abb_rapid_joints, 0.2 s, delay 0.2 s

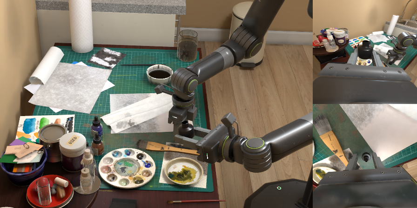R joints 7 14 81 15 -87 -110, 437 -329 19, 0 0 -100, -95 -33 0, 46. L joints 47 -10 35 78 -63 85, 640 -141 247, 13 -96 -23, -99 -13 -1, 39. Torso joints 845. Camera 1443 524 1118, -58 -56 -60, -71 70 4
T_ROB_R: MoveAbsJ [6.9,14.4,80.7,14.6,-87.5,-109.7], vmax, fine, tool0;
T_ROB_R: g_MoveTo 45.7;
T_ROB_L: MoveAbsJ [46.8,-9.5,35.1,77.7,-63.2,84.7], vmax, fine, tool0;
T_ROB_L: g_MoveTo 39.4;
Set_torso [844.8];

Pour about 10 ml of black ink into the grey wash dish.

T_ROB_R: MoveAbsJ [5.7,15.0,90.2,15.0,-93.1,-109.4], vmax, fine, tool0;
T_ROB_R: g_MoveTo 61.7;
T_ROB_L: MoveAbsJ [46.7,-9.5,35.2,77.6,-63.3,84.8], vmax, fine, tool0;
T_ROB_L: g_MoveTo 0.4;
